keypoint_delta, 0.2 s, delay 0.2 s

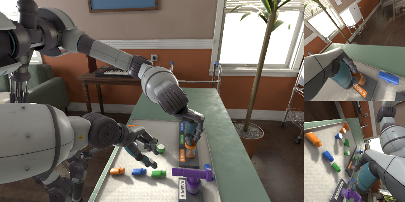R -5 444 480, 64 77 -10, 15 0 99, 24, tips 21 27 153, 22 89 155, 9 54 93. L 158 473 610, 0 100 0, -69 0 -72, 10, tips 23 -41 152, 31 -70 154, 6 -72 154. Base. Camera 592, -1 43 90, 100 3 0

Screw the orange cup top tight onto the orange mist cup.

R500500500499500496501500505t500500500i500499500m500500500 L501514501507500507493500493t501483495i499509497m501509496 B500500500
